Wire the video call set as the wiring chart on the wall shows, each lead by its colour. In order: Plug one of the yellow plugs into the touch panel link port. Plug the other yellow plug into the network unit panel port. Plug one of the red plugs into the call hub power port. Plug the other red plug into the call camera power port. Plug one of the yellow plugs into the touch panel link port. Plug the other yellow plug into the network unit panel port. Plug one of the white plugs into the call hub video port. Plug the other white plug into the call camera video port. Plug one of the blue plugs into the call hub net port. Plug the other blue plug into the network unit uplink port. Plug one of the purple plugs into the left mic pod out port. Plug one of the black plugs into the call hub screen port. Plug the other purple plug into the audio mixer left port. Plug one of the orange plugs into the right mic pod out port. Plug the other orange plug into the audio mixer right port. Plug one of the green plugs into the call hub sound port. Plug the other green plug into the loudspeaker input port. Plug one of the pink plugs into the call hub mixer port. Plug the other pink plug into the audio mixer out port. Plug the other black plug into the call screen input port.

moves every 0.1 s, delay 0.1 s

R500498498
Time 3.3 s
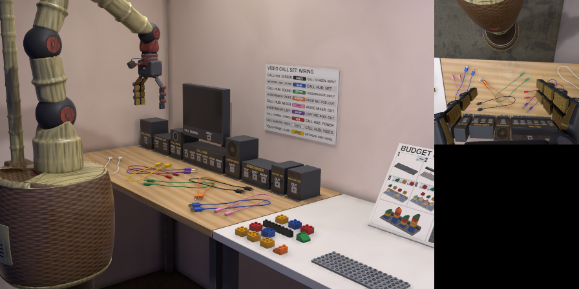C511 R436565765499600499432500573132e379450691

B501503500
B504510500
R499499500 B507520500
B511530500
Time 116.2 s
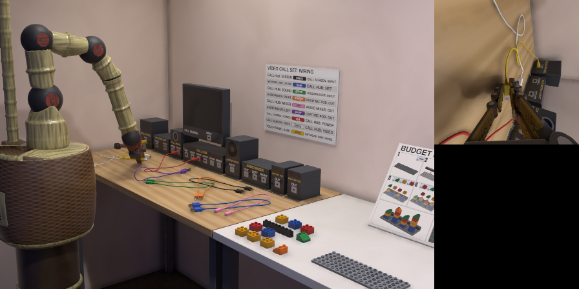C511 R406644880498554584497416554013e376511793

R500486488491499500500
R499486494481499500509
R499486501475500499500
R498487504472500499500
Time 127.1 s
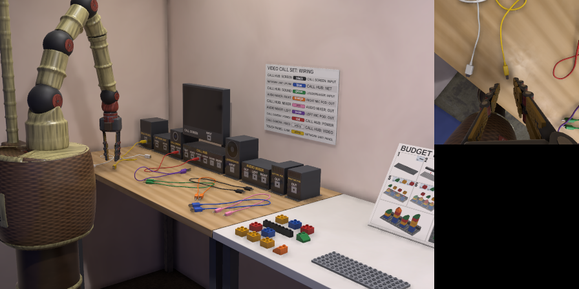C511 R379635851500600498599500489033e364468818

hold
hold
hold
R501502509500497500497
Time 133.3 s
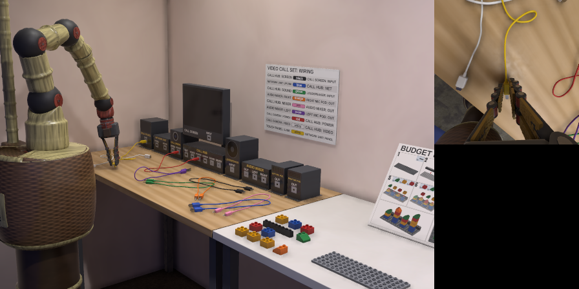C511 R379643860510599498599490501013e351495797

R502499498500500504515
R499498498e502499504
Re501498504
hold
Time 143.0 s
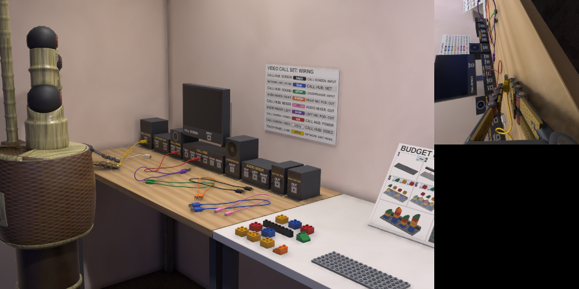C511 R381645859595529505471596499017e323526822

R494497498
R483494498500500502500
R480490499500500509503
R490487500500500521500
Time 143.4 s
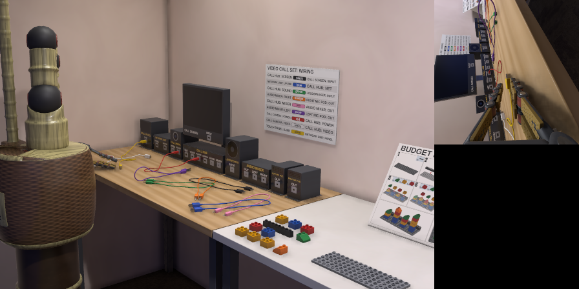C511 R377644859595532505468595498018e321525821

R502484499500501530507
R508483498499501533500
R508484499499501533506
R506485500499501533500
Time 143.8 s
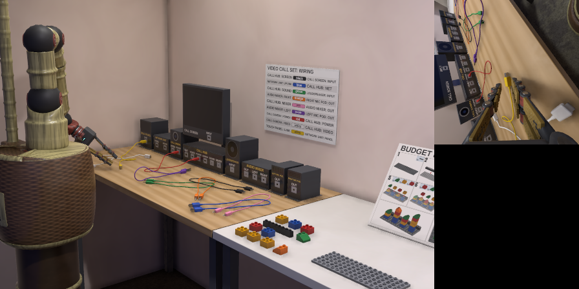C511 R378637859568573504427568497027e334496805

R506485501500500532503
R507487501500500528500
R507488500500500525503
R507491500499500522500
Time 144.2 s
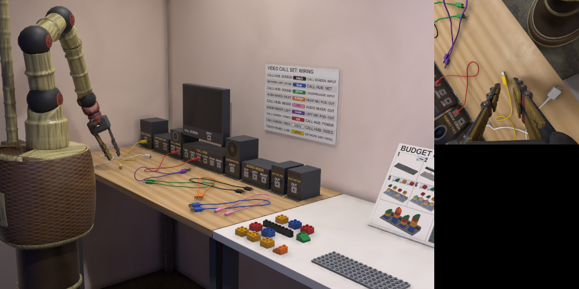C511 R380633859535594503407535497031e344483800

R507493500500501519500
R507495499500501517500
R509497499500500515500
R512503499500500510500
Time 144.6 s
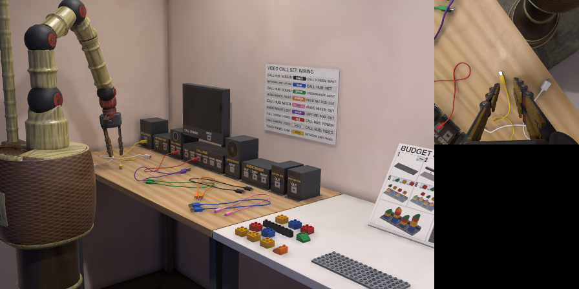C511 R382631859508600502400508497033e355474805

R513508499500500505500
R507506498
hold
hold
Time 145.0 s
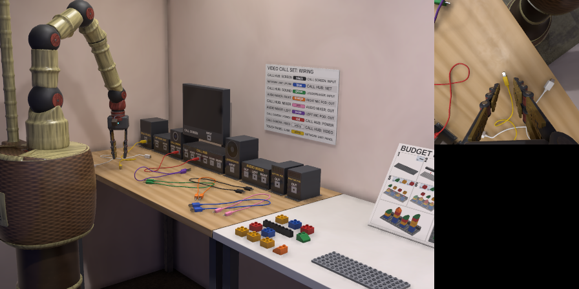C511 R386634860500600501400500497033e362476808

hold
R501498499500509500500
R501499500500520501500
R500499500500528501500
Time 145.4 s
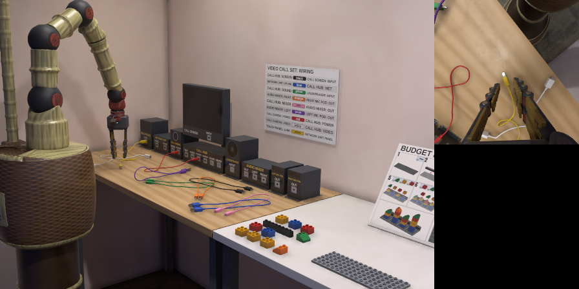C511 R386634860500600501401500512033e362476808

R500499499500532500500
R500499499501534500500
R499500499501535500500
R500499498500535500500
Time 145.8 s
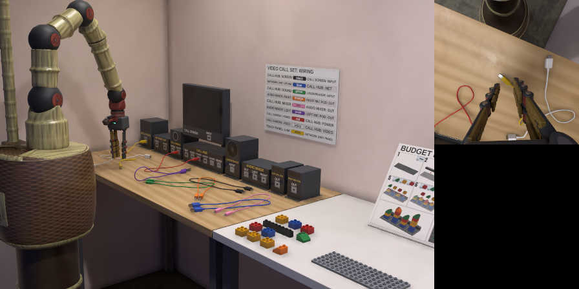C511 R386634860501600501415500553033e362476808

R500499499500535500500
R500499500500535500500
R500500499500535501497
R500499499501535501500
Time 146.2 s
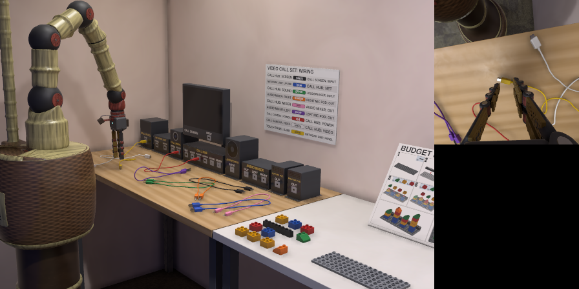C511 R386634860502600500454501589033e361476809

R500499499501535500500
R499499499500535500500
R499500499500535500500
R500500499500535500500
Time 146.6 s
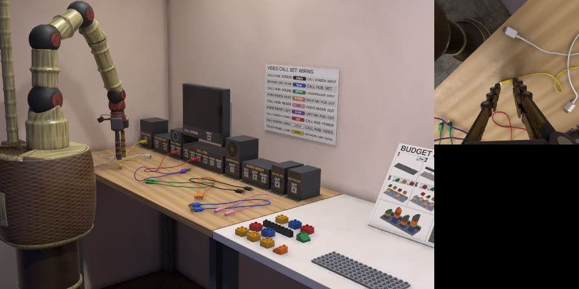C511 R386635860502600499506500600030e362477809

R500499499501535500500
R500499499501535500500
R500499499500535500500
R500500500500535501500
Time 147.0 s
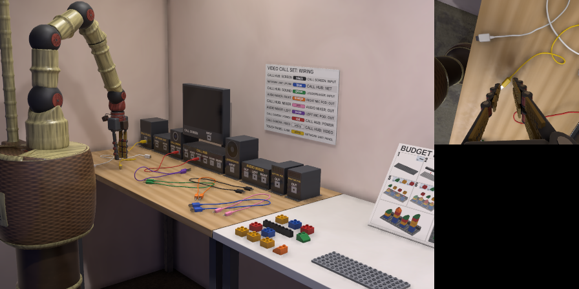C511 R386635860501600499556500583030e362477810

R500499500501535500497
R500499499500533500500
R500499498500529500500
R500499499500522500500
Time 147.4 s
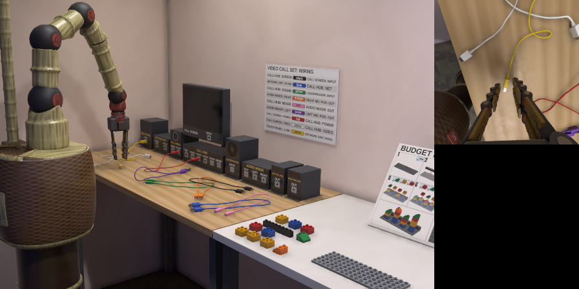C511 R386635860501600498589500545030e362478810

R500499499501515500500
R500498499501508500500
hold
hold
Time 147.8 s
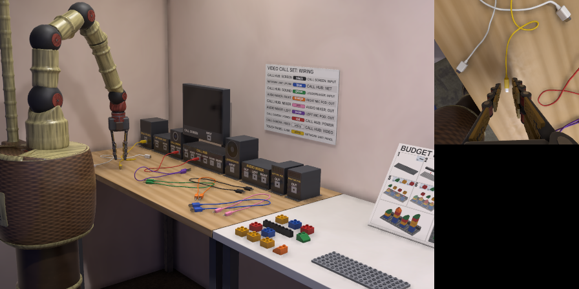C511 R387636861500600499596500526027e362478810

hold
R500511499500501500500
R500522500499503500500
R500524500
R500517500500501500473
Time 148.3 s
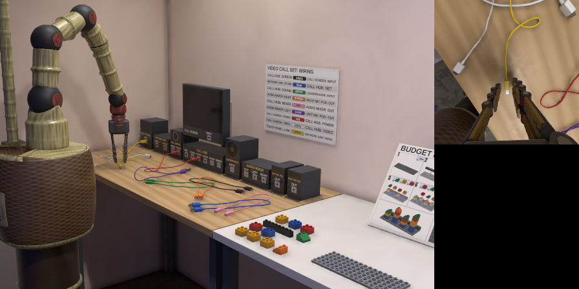C511 R386641861500600498597500524027e364481814

R499508498
hold
hold
hold
